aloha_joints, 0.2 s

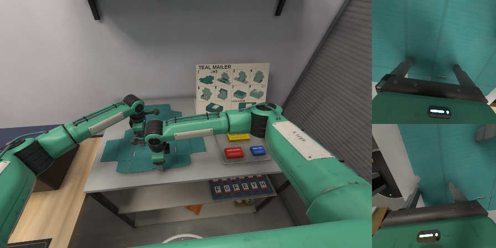R joints 74 10 -97 96 71 -81 -2, 494 70 22, 5 2 -100, 100 1 5, 77. L joints 66 29 -77 79 69 -87 -41, 661 167 15, 0 0 -100, -100 -2 0, 110. Torso joints 633. Base. Head -6 46. Camera 130 -8 625, 69 -7 -72, -10 -100 0
[1.149, 0.510, -1.340, 1.376, 1.210, -1.515, -0.715, 1.00, 1.299, 0.172, -1.688, 1.677, 1.235, -1.421, -0.037, 0.70, 0.633, 0.000, 0.000, 0.000, -0.100, 0.799]

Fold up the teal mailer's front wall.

[1.130, 0.504, -1.352, 1.361, 1.198, -1.489, -0.731, 1.00, 1.322, 0.174, -1.668, 1.674, 1.245, -1.436, -0.040, 0.68, 0.632, 0.000, 0.000, 0.000, -0.098, 0.799]
